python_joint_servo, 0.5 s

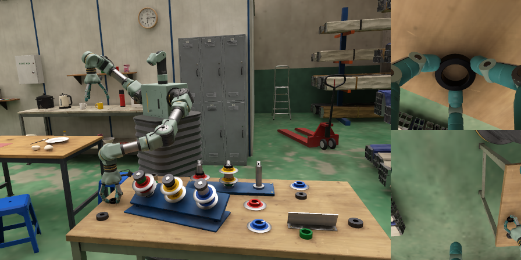R joints -28 133 56 112 -85 111 107, 373 -257 462, 0 0 -100, 0 100 0, 142, tips 0 -82 147, 71 41 147, -71 41 147. L joints 63 33 -73 65 -141 98 99, 584 276 15, 0 0 -100, -14 99 0, 39, tips 0 26 145, 24 -13 145, -24 -14 145. Torso joints 440. Base. Camera 1230 1571 647, -67 -71 -21, -72 69 -5
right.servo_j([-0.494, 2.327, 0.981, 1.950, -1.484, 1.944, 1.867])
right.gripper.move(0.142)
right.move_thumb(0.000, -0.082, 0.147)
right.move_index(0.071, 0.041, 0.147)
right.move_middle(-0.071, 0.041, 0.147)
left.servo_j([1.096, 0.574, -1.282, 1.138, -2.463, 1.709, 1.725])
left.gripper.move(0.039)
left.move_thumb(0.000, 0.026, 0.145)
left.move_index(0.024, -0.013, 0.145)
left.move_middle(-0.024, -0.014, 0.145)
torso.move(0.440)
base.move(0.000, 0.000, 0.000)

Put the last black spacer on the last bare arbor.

right.servo_j([-0.492, 2.326, 0.982, 1.953, -1.483, 1.944, 1.868])
left.servo_j([1.246, 0.808, -1.301, 1.517, -2.428, 1.935, 1.760])
left.gripper.move(0.024)
left.move_thumb(0.000, 0.003, 0.134)
left.move_index(-0.006, 0.003, 0.127)
left.move_middle(0.005, 0.004, 0.127)
